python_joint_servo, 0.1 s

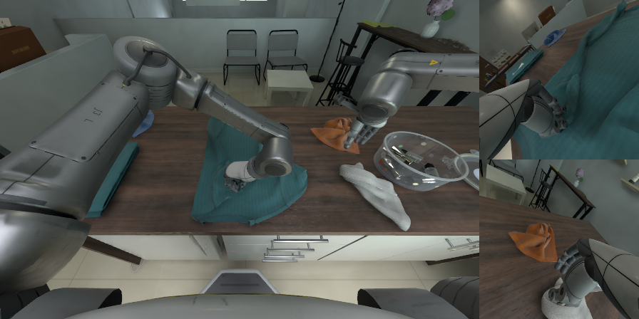R joints 95 85 -95 114 -113 83 -77, 556 -398 992, 0 0 -100, 62 -79 0, 40, tips 14 23 134, 25 78 135, 6 79 135, -11 79 131. L joints 100 18 -100 100 -91 97 -10, 450 1 876, 0 -1 -100, -35 -94 1, 0, tips 17 -41 134, 26 -54 136, 6 -54 135, -11 -51 131. Torso joints 681. Base. Head 0 49. Camera 134 -3 1377, 66 0 -75, 0 -100 0
right.servo_j([1.661, 1.486, -1.657, 1.992, -1.975, 1.454, -1.342])
right.gripper.move(0.040)
right.move_thumb(0.014, 0.023, 0.134)
right.move_index(0.025, 0.078, 0.135)
right.move_middle(0.006, 0.079, 0.135)
right.move_ring(-0.011, 0.079, 0.131)
left.servo_j([1.751, 0.310, -1.751, 1.752, -1.597, 1.696, -0.180])
left.gripper.move(0.000)
left.move_thumb(0.017, -0.041, 0.134)
left.move_index(0.026, -0.054, 0.136)
left.move_middle(0.006, -0.054, 0.135)
left.move_ring(-0.011, -0.051, 0.131)
torso.move(0.681)
base.move(0.000, 0.000, 0.000)
head.move(0.001, 0.849)

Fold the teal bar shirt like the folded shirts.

right.move_middle(0.006, 0.078, 0.135)
right.move_ring(-0.011, 0.080, 0.131)
left.servo_j([1.752, 0.311, -1.751, 1.753, -1.597, 1.696, -0.180])
left.move_thumb(0.017, -0.049, 0.130)
left.move_index(0.025, -0.058, 0.136)
left.move_middle(0.006, -0.062, 0.134)
left.move_ring(-0.011, -0.063, 0.132)
head.move(0.002, 0.849)
